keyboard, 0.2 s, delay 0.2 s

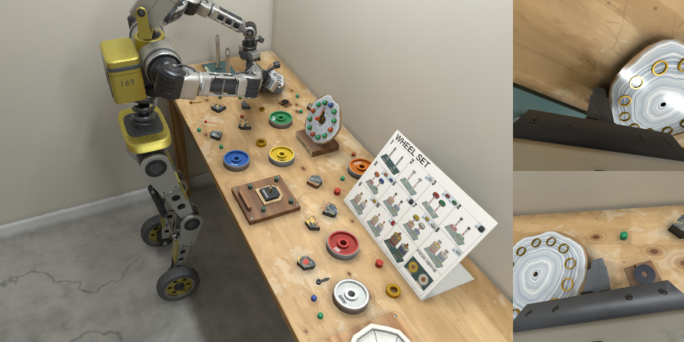R 125 1063 1742, 57 70 44, 61 0 -79, 0. L -12 1065 1918, 0 100 0, 60 0 -80, 0. Base. Camera 1088, 1 66 75, 100 -2 0

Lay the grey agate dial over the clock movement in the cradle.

R> a2 w3 L> d2 s3
